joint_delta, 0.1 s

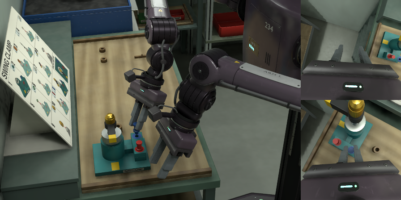R joints 108 32 -111 116 -59 -17 -31, 504 -46 106, 45 18 -88, 38 -93 0, 16. L joints 114 56 -103 115 -76 -9 -32, 537 228 188, 46 0 -89, 0 -100 0, 45. Torso joints 726. Base. Camera 832 1047 1010, -26 -77 -58, -94 35 -3

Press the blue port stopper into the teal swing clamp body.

R500500500500500500500484
